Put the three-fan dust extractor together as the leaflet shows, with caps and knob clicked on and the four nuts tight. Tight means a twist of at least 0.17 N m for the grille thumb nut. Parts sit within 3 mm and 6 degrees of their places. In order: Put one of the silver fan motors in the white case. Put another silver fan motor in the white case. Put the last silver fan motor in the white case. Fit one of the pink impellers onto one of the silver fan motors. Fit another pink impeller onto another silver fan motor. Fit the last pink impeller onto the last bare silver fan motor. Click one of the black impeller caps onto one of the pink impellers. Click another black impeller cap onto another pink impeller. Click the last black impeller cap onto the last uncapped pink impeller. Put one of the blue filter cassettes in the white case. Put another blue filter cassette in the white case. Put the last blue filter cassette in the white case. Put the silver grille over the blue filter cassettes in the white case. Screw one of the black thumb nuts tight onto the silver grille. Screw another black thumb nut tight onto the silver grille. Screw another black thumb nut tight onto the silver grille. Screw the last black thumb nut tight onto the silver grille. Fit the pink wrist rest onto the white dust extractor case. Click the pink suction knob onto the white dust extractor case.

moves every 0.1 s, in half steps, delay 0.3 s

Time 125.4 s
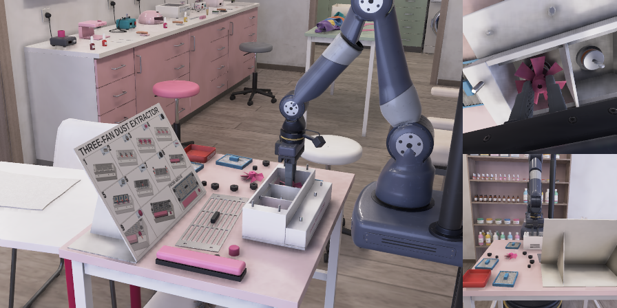C521 R545666626500600500465500406020e587535611

hold
R502500500
hold
hold
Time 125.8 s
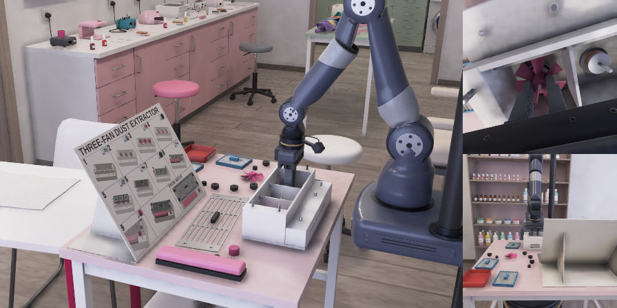C521 R544669626500600500465500406020e583536612

hold
R502500502500500500514
hold
R500500500
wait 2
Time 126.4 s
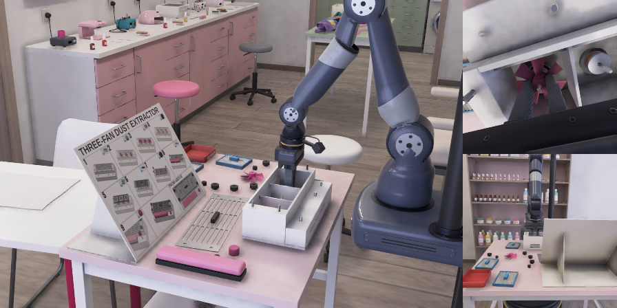C521 R545669626500600500465500406029e583536612

hold
R502478502
R500452502
R500428502
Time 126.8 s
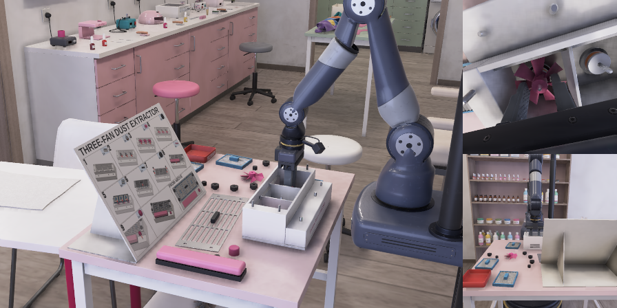C521 R545669626500600500465500406034e583536612

R499418506
R489428522
R478452542
R465482564
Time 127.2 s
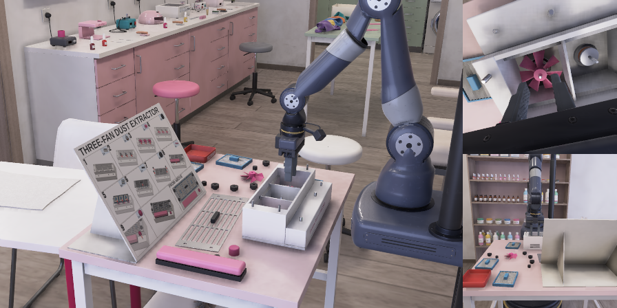C521 R544658626500600500465500406034e592533610

R457506577500500500506
R452524584
R454534586500500500500
R454542586
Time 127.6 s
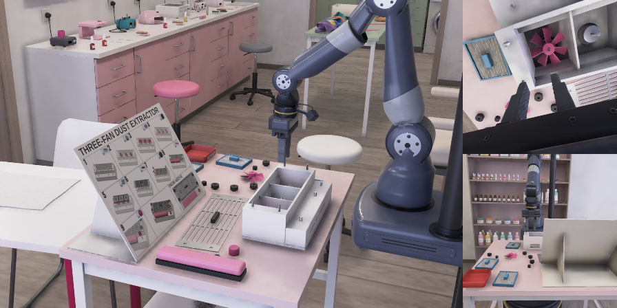C521 R537650639500600500465500406038e593533613

R454544584
R454546582
R457546579
R467544562
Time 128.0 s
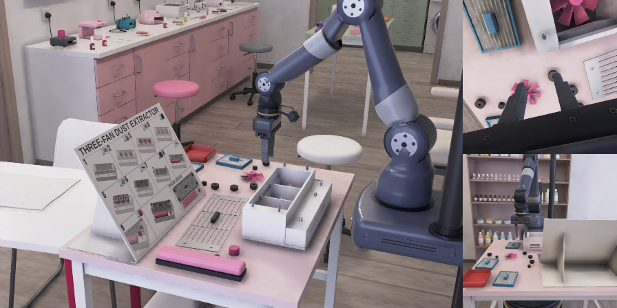C521 R527659658500600499465499406040e579541625

R478540540
R491522520
R499506506
hold
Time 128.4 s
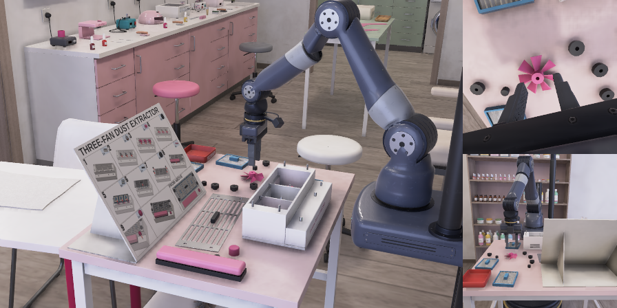C521 R520668671500600499465500406040e569551635

R502500498500498500500
hold
hold
hold
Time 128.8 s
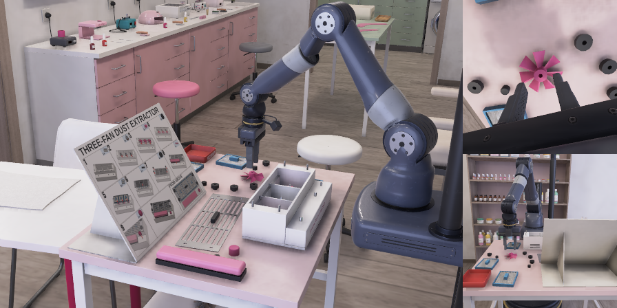C521 R519669672500600500466500406040e569552636

hold
hold
R502496498
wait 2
R502500500
hold
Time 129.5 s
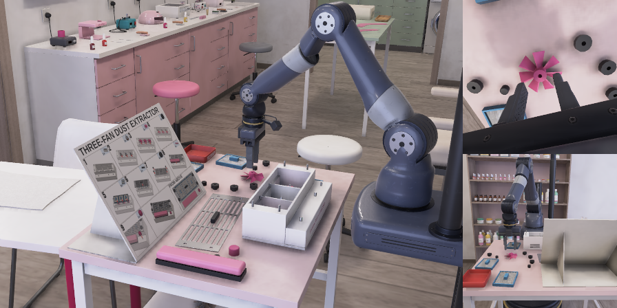C521 R519669672500600500466500406040e569552636

R502508500
R502522500
R502532500
R502536500
R502530500
R502514500
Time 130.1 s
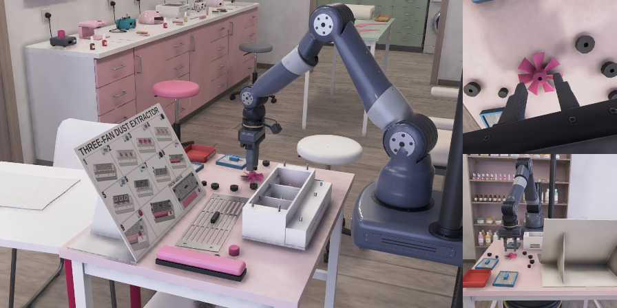C521 R520673672500600500466500406040e567554637

hold
hold
R502498500500500500471
hold
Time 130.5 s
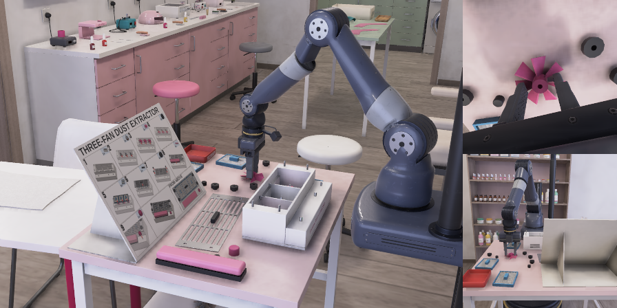C521 R520678672500600500466500406040e565556638

hold
hold
hold
hold
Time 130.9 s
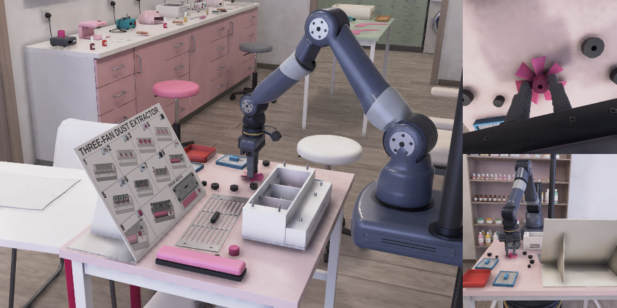C521 R520678672500600500466500406024e565556638

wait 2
R502478500
R502456498
R504434489
R505424481
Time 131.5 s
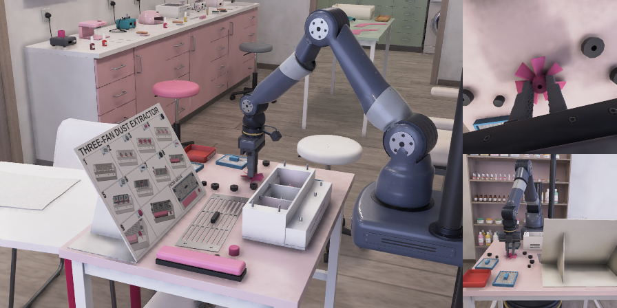C521 R520677672500600500466500406021e565556638

R506448485
hold
R502500500500502500500
hold
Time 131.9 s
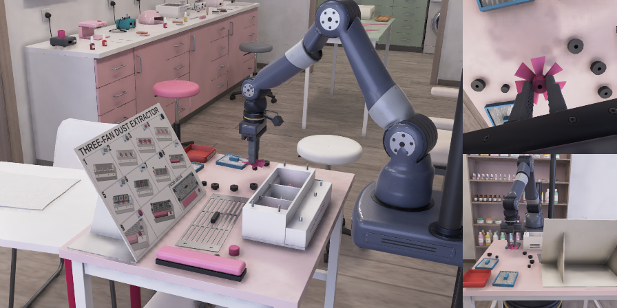C521 R520663669500600500466500406021e572548632

hold
R508470474
R514444447
R521442424
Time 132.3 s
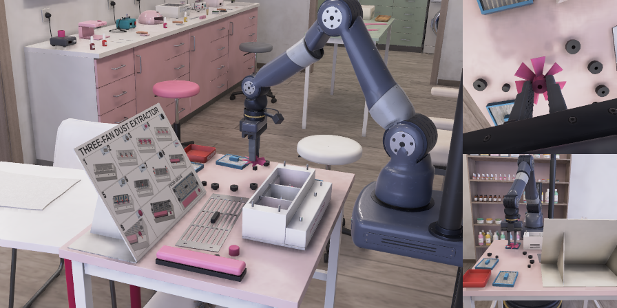C521 R520663669500600500465500406021e572548632

R525458413
R526474407
R528484403
R527492401
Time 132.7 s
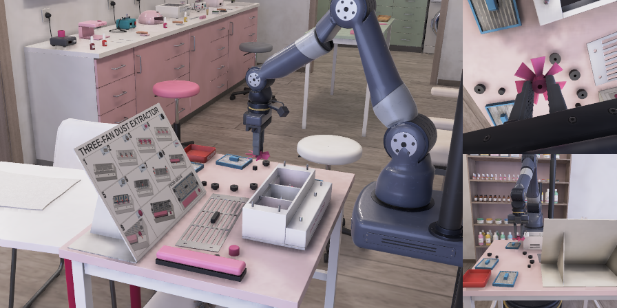C521 R523653657500600500465500406021e578541625

R527496401
R527500399
R527500401
R528502403
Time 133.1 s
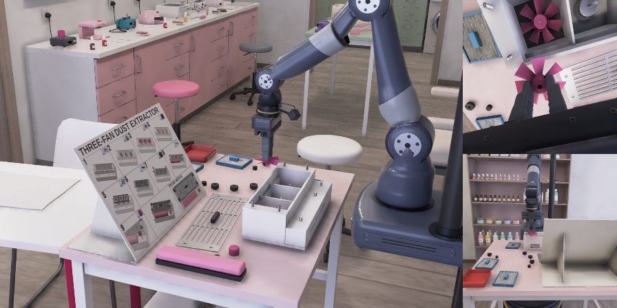C521 R530650633500600500465501406021e589534611

R526504407498502500500
R519512428
R513516455
R505512481
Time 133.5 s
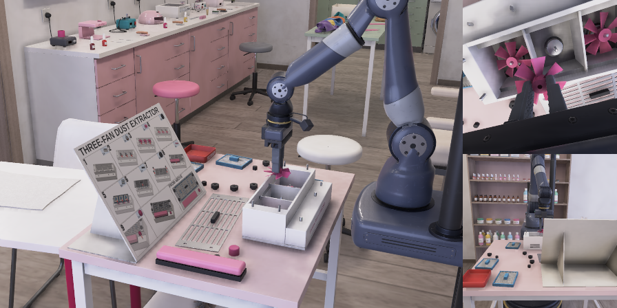C521 R535651611500600501465501406021e595532603

R501504494
R500500500
hold
hold
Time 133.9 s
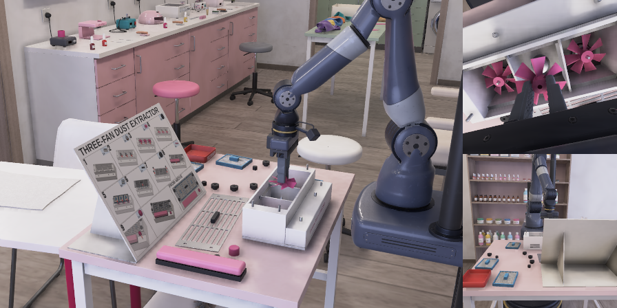C521 R537653605500600500464500407021e594532602

hold
hold
R500500502
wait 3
R500514500
R500530500
R500536502
R500536502
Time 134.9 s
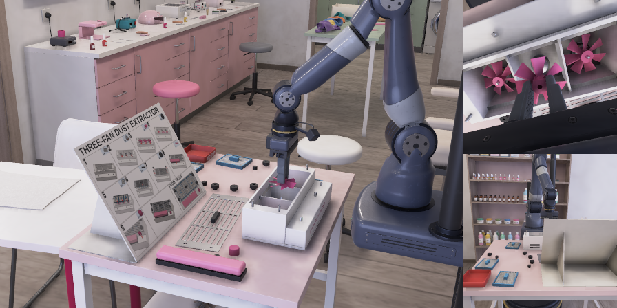C521 R537654605500600500464500407021e593532602

R502526502
R502512500
R500506500
R500508500
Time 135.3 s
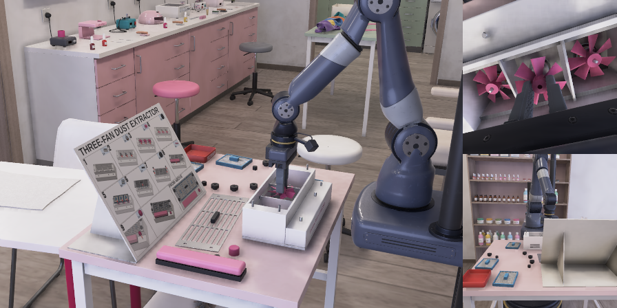C521 R537662605500600500464500407021e586534602

R500508502
R502508502
hold
hold
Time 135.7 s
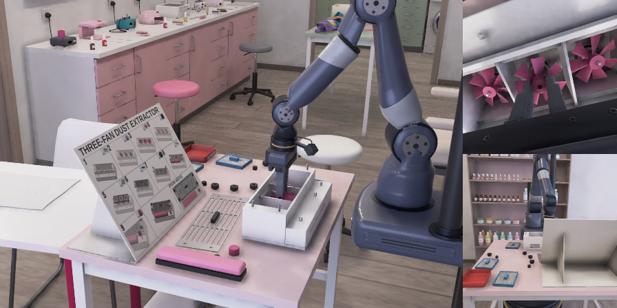C521 R537663605500600500464500407021e585535602

R500500500
hold
hold
R502508502
R502520502
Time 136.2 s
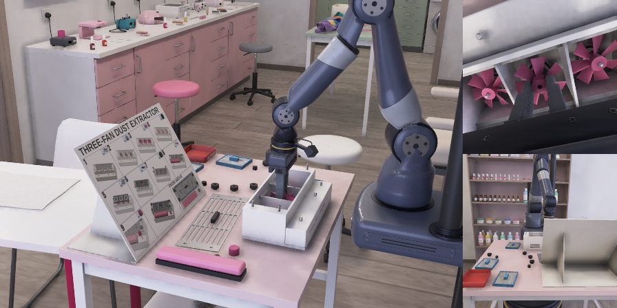C521 R537664605500600500464500407021e584535603

R500524502
R500522500
R502514500
hold
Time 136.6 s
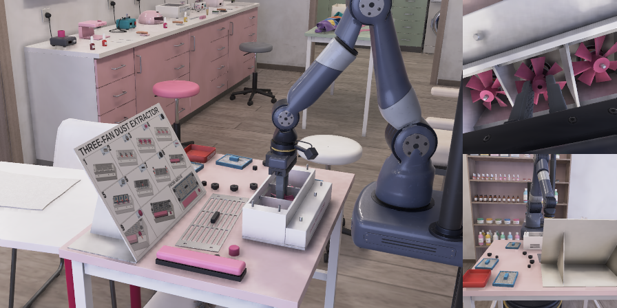C521 R537667605500600500464500407021e582536603

hold
R502502502500500500515
R502502502500500500513
hold
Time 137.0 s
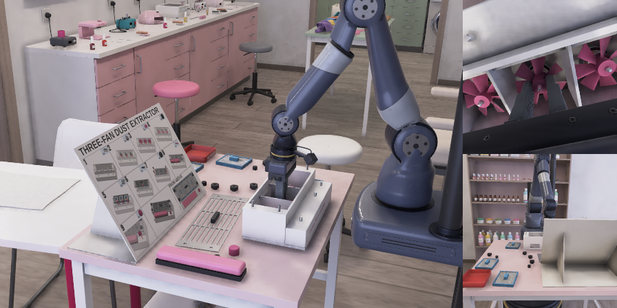C521 R537669605500600500464500407021e579537603

hold
hold
hold
R500476500
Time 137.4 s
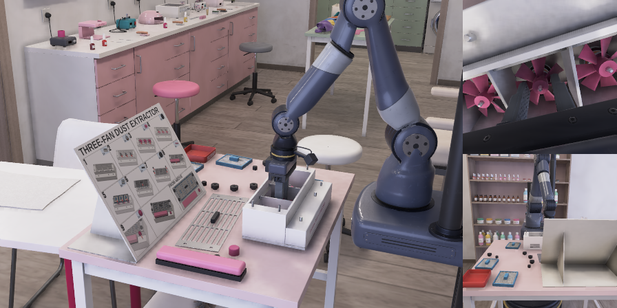C521 R537670605500600500464500407034e579537603

R500450502
R501432508
R497426523
R492442554
R486466583
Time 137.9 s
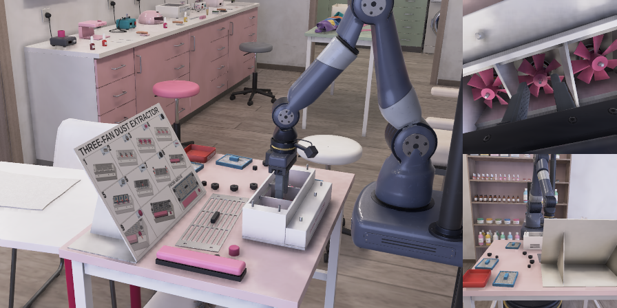C521 R537663606500600500464500407034e584535603

R483488600
R484502606
R482512610
R482518608
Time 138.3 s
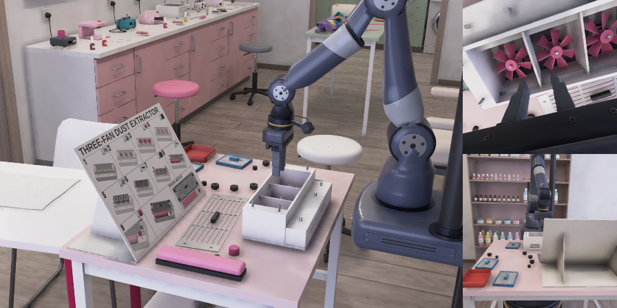C521 R534652622500600499464499407034e592533607

R484522608
R484524606
R482524606
R482524608
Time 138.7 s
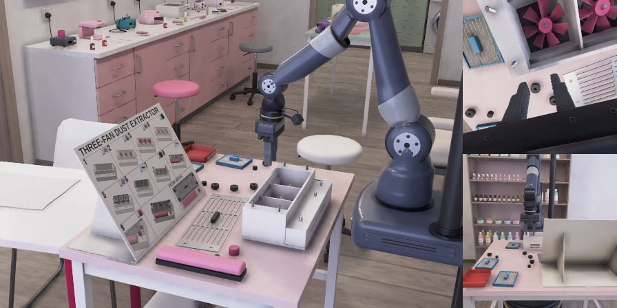C521 R530655645500600499464499407034e584537618

R482524608
R482524608
R483530604
R484536595
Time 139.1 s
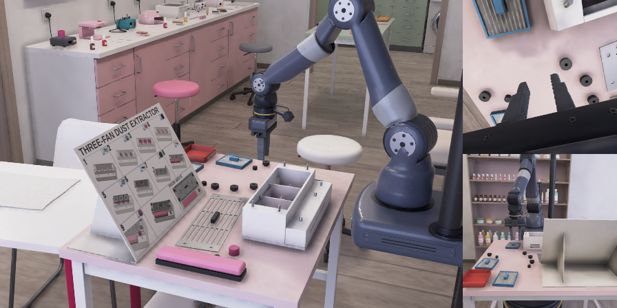C521 R527660666500600499465499407034e578542628

R488540569
R494540541
R498526516
hold
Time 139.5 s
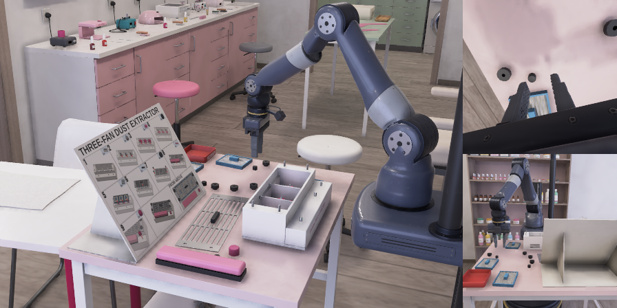C521 R523668688500600499465499406034e571555644

hold
hold
hold
hold
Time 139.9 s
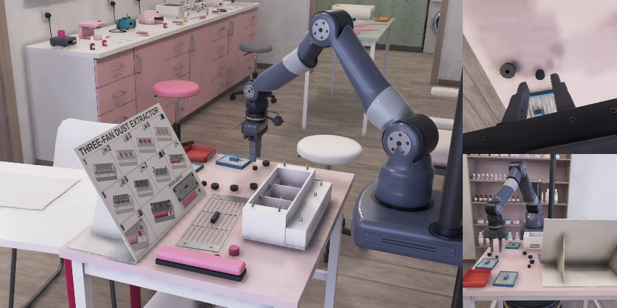C521 R522671691500600500465500406034e569557646

hold
R502498498
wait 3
R502514500
R502528500
R502538500
R502538500
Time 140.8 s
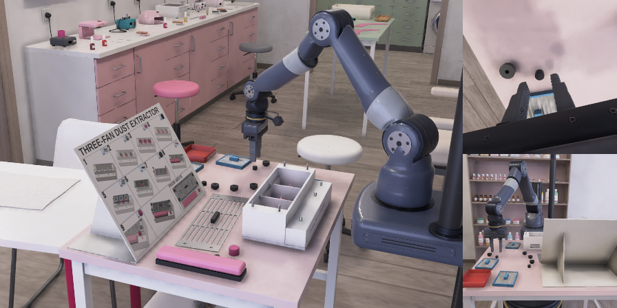C521 R522672690500600500465500406034e569558646

R502524500
R502506500
hold
hold
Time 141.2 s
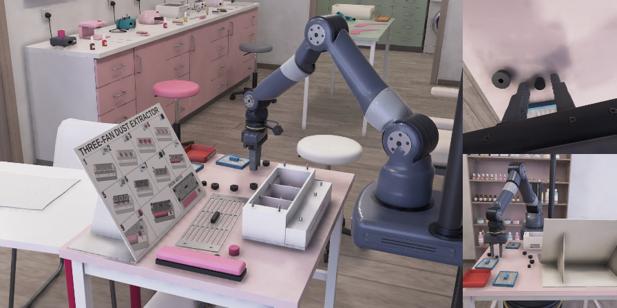C521 R523680690500600500465500407034e567561648

R500498498500500500474
hold
hold
hold
hold
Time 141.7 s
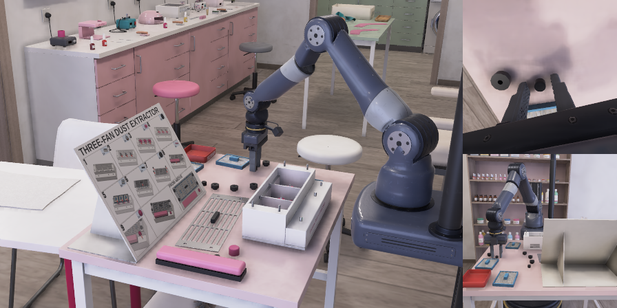C521 R522680690500600500465500407027e566562648

hold
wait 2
R503480495
R508460485
R514446461
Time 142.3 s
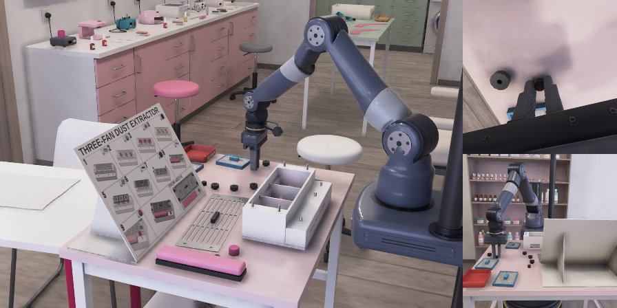C521 R522680690500600500465500407015e566562648

R520442444
R516460459
hold
hold
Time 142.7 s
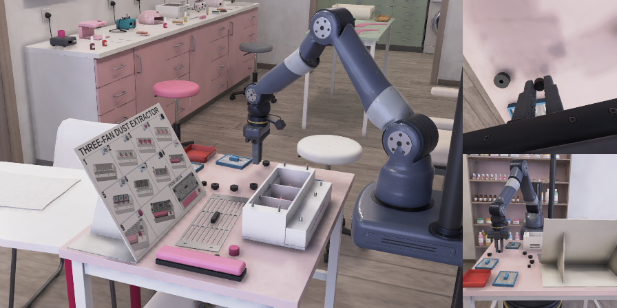C521 R525669683500600500465500406015e571553641

hold
hold
hold
R513478464
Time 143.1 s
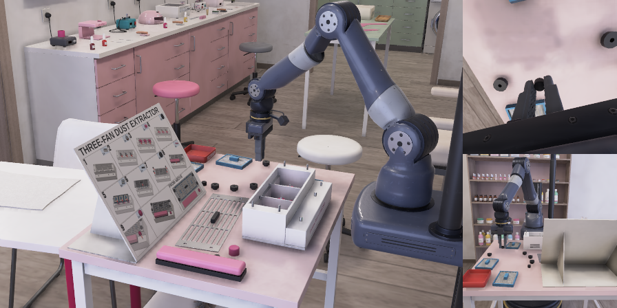C521 R526668681500600500465500407015e572551640

R525458427
R531450412
R533454412
R533456412
R531458412
